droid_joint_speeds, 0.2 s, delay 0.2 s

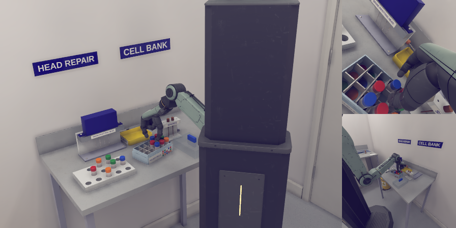R joints -53 2 110 11 -77 -16, 331 428 72, -1 0 -100, 34 94 0, 28, tips 19 24 148, 19 89 150, 8 52 88, -13 48 79. Torso joints 697. Base. Camera -1081 -27 821, 89 23 -40, 23 -97 -4

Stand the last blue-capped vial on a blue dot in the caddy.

[-0.15, 0.01, 0.14, -0.11, -0.12, 0.18, 0.76, 0.000, 0.000, 0.000, 0.000, 0.000, 0.000, 0.000, 0.000, 0.000, 0.000, 0.000, 0.000, 0.000, 0.000, 0.000, 0.00]
